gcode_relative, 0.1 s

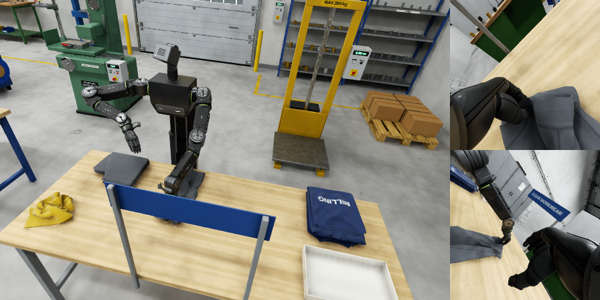R 459 -72 267, 30 30 -91, 64 64 42, 60, tips 13 3 104, 18 75 105, 3 75 105, -11 76 102, -23 76 91. L 685 186 32, -10 0 -99, -99 0 10, 3, tips 11 -33 104, 17 -49 105, 4 -50 105, -10 -45 102, -23 -45 92. Base. Camera 1523 608 1155, -80 -13 -58, -21 98 7

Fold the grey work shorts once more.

T1 G91 G1 X0.0 Y0.0 Z0.0 A0.0 B0.0 C0.0 S59.6
T2 G91 G1 X-0.4 Y0.1 Z-1.7 A0.0 B0.0 C0.0 S0.0
